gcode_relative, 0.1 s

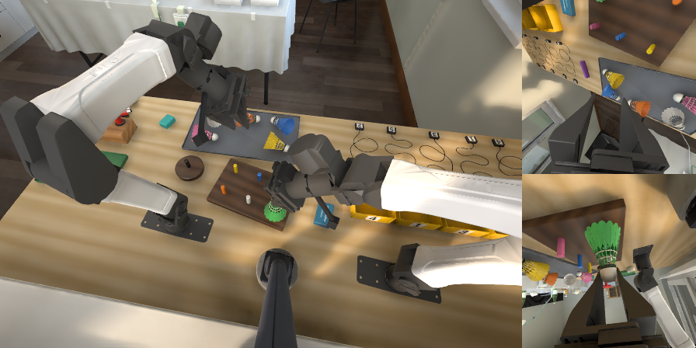R 153 35 101, 8 70 -71, -99 12 1, 25. L 289 170 192, 30 -50 -81, 16 87 -47, 44. Camera -94 16 630, 50 12 -86, 24 -97 0

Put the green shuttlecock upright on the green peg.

T1 G91 G1 X-0.1 Y-0.3 Z-2.0 A0.0 B0.0 C0.0 S22.7
